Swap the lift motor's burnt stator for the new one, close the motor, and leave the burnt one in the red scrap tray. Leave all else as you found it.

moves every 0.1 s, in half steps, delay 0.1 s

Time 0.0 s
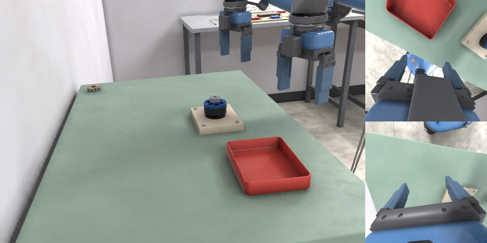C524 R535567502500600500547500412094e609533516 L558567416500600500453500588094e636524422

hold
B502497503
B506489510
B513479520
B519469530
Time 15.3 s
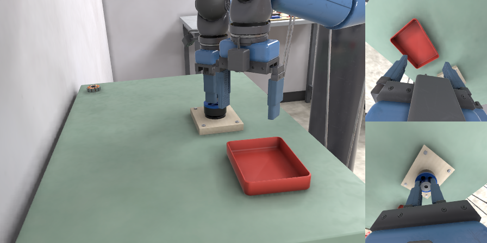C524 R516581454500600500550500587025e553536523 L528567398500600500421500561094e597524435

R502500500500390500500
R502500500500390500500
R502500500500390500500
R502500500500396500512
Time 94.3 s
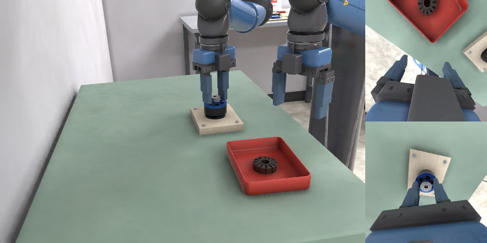C524 R516582454500600500580500559037e553536523 L558575417500600500437500578094e628535451

R500498500500390500500
R500500500500390500500
R500500500500390500500
R502500500500388500500
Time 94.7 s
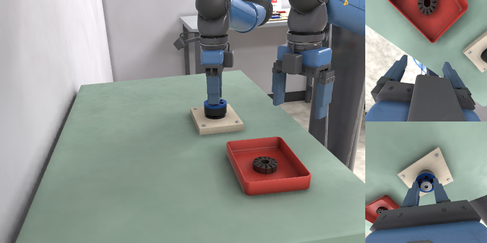C524 R516582454500600501500499600037e553536523 L558575417500600500437500578094e628535451

R502500500500390500500
R500500500500398500500
R500500500498436500500
hold
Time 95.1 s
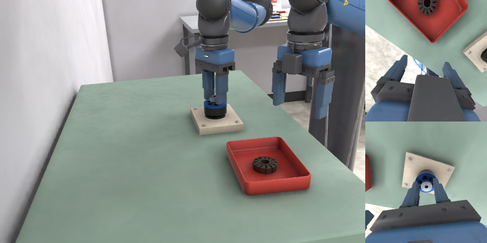C524 R516582454500600500430500572037e553536524 L558575417500600500437500578094e628535451

R500498502500496500500
R500498502500500500463
R500500500
hold
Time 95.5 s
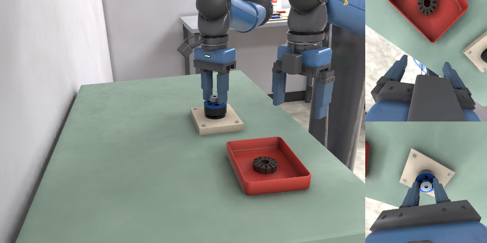C524 R516582454500600500427500568037e553536524 L558575417500600500437500578094e628535451

hold
hold
hold
hold
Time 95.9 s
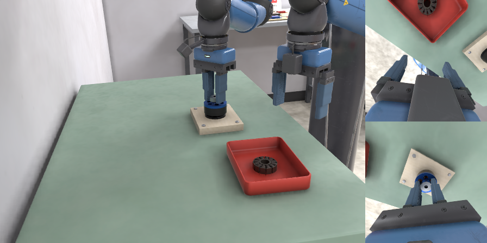C524 R516582454500600500427500569026e553536524 L558575417500600500437500578094e628535451

hold
R500498500500546500500
R500500500500592500500
R500500500500610500500
R500500500500610500500
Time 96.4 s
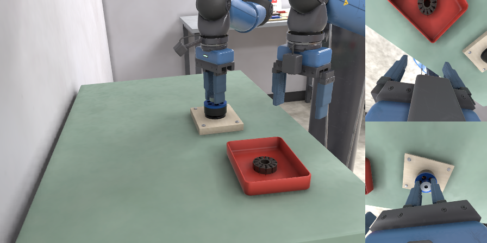C524 R516582454500600500464500593026e553536524 L558575417500600500437500578094e628535451

R500500500500610500500
R500498500500610500500
R500498500500610500500
R500500500500610500500
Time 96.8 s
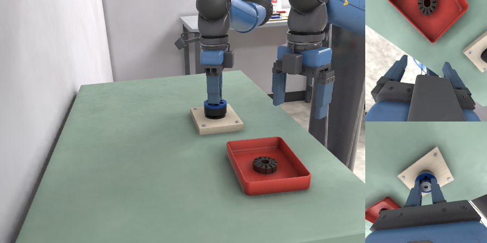C524 R516582454500600500545500590026e553536524 L558575417500600500437500578094e628535451

R500500500500610500500
R500500500500612500500
R500500500500612500500
R500500500498610500500
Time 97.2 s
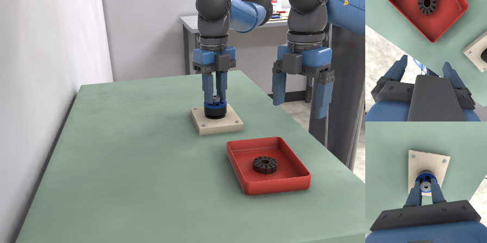C524 R516582454500600501596500526026e553536523 L558575417500600500437500578094e628535451

R502500500498610500500
R502500500500610500500
R502500500500610500500
R502500500500610500500
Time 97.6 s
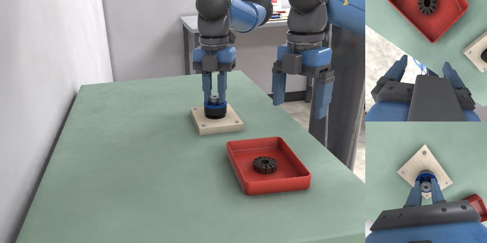C524 R516582454500600500585500447026e553536524 L558575417500600500437500578094e628535451

R502500500500610500500
R500498500500610500500
R500498500500610500500
R502500500498610500500
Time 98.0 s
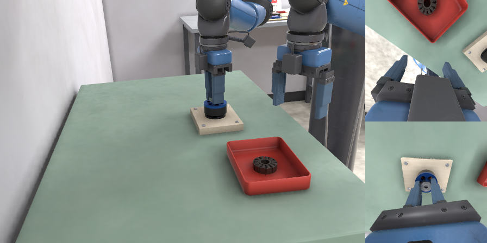C524 R516582454500600500517500402026e553536524 L558575417500600500437500578094e628535451

R502500500498610500500
R502500500500610500500
R500500500500612500500
R500500500498610500500
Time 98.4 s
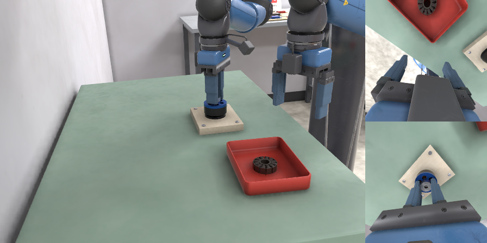C524 R516582454500600500439500421026e553536524 L558575417500600500437500578094e628535451

R500500500498610500500
R500500500500602500511
R500500500500564500500
R500500500500524500500
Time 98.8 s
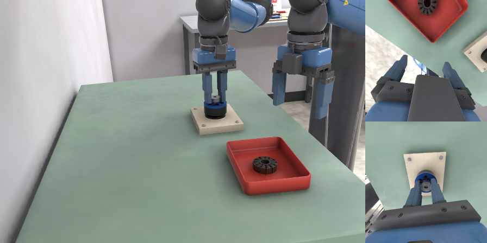C524 R516582454500600500402500480026e553536524 L558575417500600500437500578094e628535451

hold
hold
R502498500
hold
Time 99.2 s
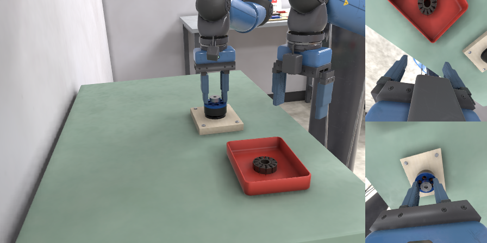C524 R516582454500600500400500490037e553536524 L558575417500600500437500578094e628535451

R500500500
hold
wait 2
R500498500500456500500
R500498500500414500500
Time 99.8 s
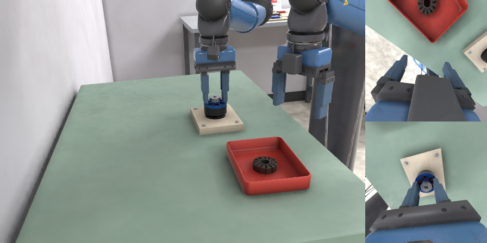C524 R516582454500600500401500486037e553536524 L558575417500600500437500578094e628535451

R500500500500400500500
R500500500500400500500
R500500500500398500500
R500500500500398500500
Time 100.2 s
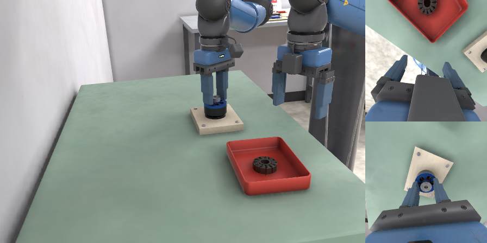C524 R516582454500600500430500428037e553536524 L558575417500600500437500578094e628535451

R502500500500398500500
R502500500500398500500
R500498500500398500500
R500498500500398500500
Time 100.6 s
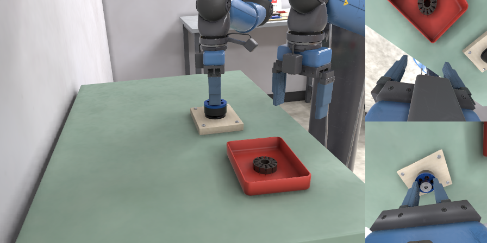C524 R517582454500600500510500400037e553536524 L558575417500600500437500578094e628535451

R500500500500398500500
R500500500500398500500
R500500500500400500500
R500500500500400500500
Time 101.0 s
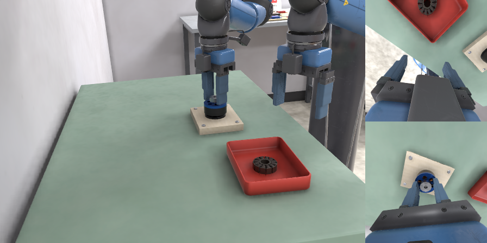C524 R517582454500600500570499429037e553536524 L558575417500600500437500578094e628535451

R500500502500398500500
R500498502500398502500
R500498500500398502500
R500500500500398500500
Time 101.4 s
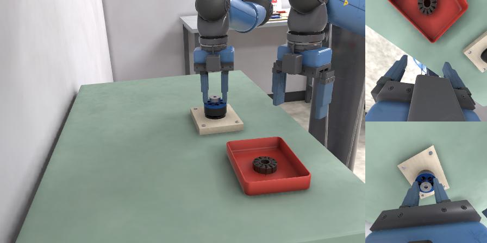C524 R516582454500600500600500507037e553536524 L558575417500600500437500578094e628535451

R500500500502398500500
R500500500500406500500
R500500500500442500500
R500500500500480500500
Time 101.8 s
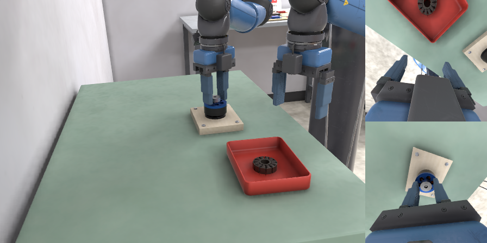C524 R516582454500600500571500570037e553536523 L558575417500600500437500578094e628535451

R500498500500496500500
R500498500500500500463
hold
hold
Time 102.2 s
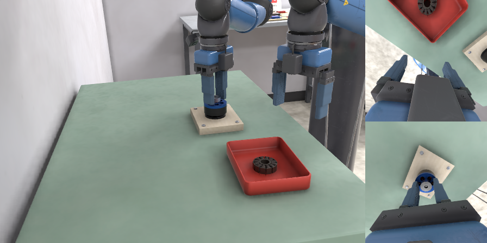C524 R516582454500600500568500573037e553536523 L558575417500600500437500578094e628535451

hold
hold
hold
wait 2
R500500500500546500500
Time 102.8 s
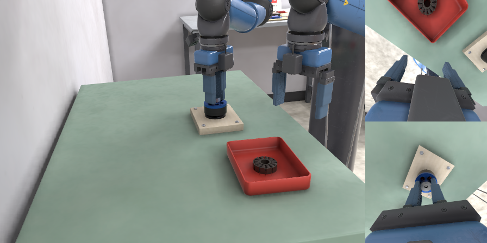C524 R516582454500600500569500573027e553536523 L558575417500600500437500578094e628535451

R500500500500592500500
R500500500500608500500
R500500500500608500500
R500500500500608500500
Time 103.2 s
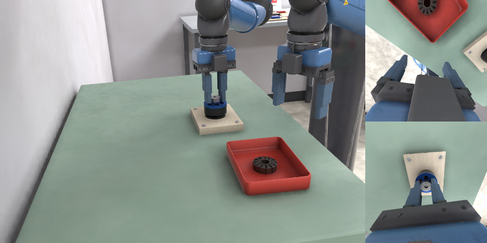C524 R516582454500600500600500506027e553536523 L558575417500600500437500578094e628535451

R500500500500610500500
R502500500500610500500
R502500500500610500500
R502500500500608500500
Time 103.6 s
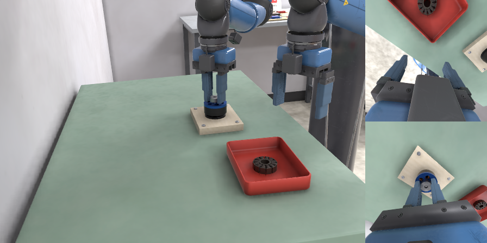C524 R516582454500600500572500431027e553536524 L558575417500600500437500578094e628535451

R502500500500608500500
R502500500500610500500
R502500500500610500500
R502500500500610500500
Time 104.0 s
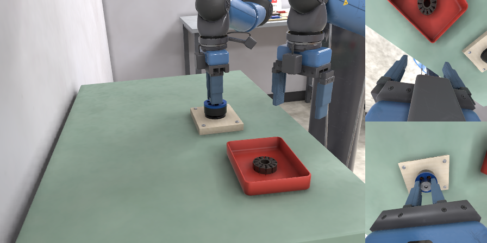C524 R516582454500600500508500400027e553536524 L558575417500600500437500578094e628535451

R502500500500604500500
R502500500500576500500
R502500498500548500500
R502500498500536500500
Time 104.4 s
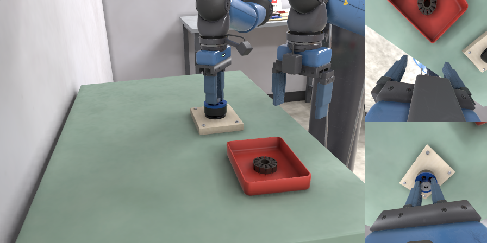C524 R516582454500600500442500418027e553536524 L558575417500600500437500578094e628535451

R502500498500534500500
R502500498500532500500
R502500498500532500500
R502500498500532500500
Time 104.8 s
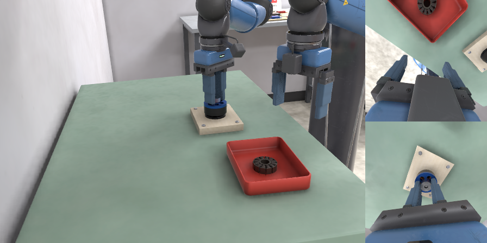C524 R516582454500600500424500435027e553536524 L558575417500600500437500578094e628535451

R502500498500532500500
R502500498500534500500
R502500498500532500500
R500500500500520500500
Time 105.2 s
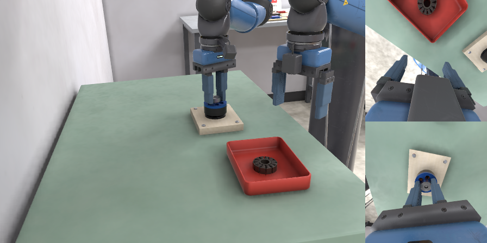C524 R516582454500600500411500455027e553536524 L558575417500600500437500578094e628535451

R500500500
hold
hold
R500500500498502500518
hold
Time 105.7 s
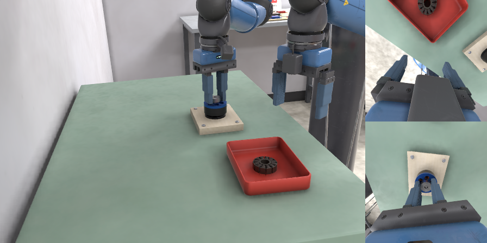C524 R516582454500600500409500458027e553536524 L558575417500600500437500578094e628535451

R500500500500502500500
hold
hold
hold
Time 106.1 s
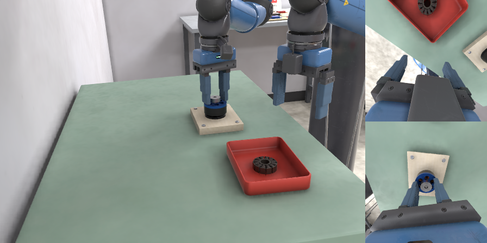C524 R516582454500600500409500458045e553536524 L558575417500600500437500578094e628535451

hold
hold
R500490502
R500470502
R491458515500500500540
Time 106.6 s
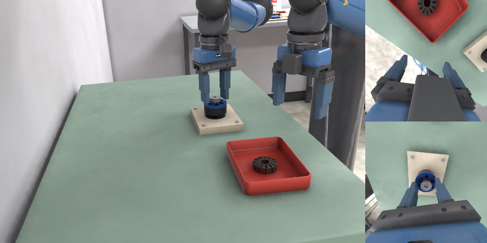C524 R516579454500600500409500458045e553536523 L558575417500600500437500578094e628535451

R473458544500500500540
R456470571500500500540
R447486588500500500540
R445496592502500500540
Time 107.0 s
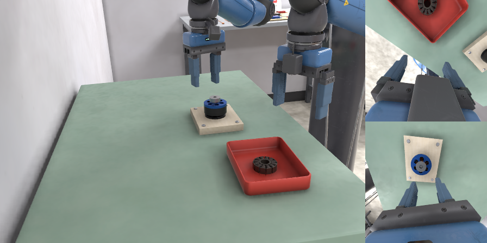C524 R508573467500600499409500458062e556536527 L558575417499600500437499578094e628535451

R447500590502500500532
R452502579
R459502565
R468500550
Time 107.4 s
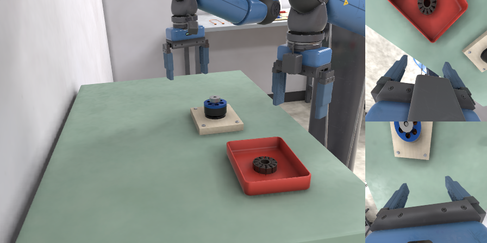C524 R497573484501600499409500458094e561536528 L558575417499600500437499578094e628535451

R479500535
R488500521
hold
hold
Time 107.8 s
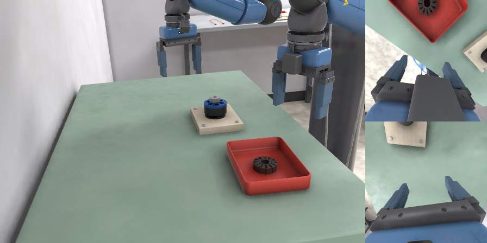C524 R494573490500600500409500458094e561536527 L558575417500600500437500578094e628535451

hold
hold
hold
R498500498
hold
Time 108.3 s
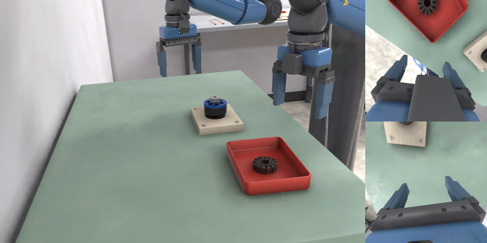C524 R494573489500600500409500458094e561536527 L558575417500600500437500578094e628535451

hold
hold
hold
hold
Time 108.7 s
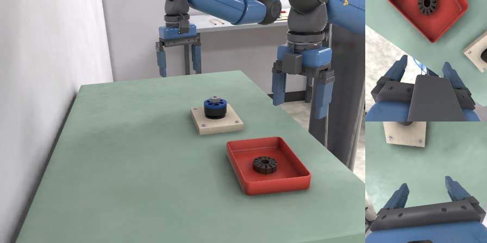C524 R494573489500600500409500458094e561536527 L558575417500600500437500578094e628535451

hold
hold
hold
hold
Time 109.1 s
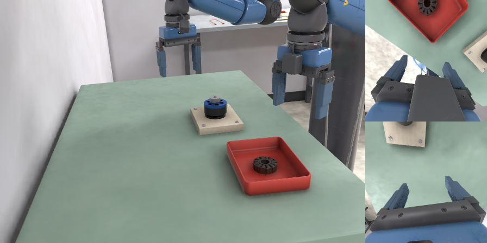C524 R494573489500600500409500458094e561536527 L558575417500600500437500578094e628535451

done
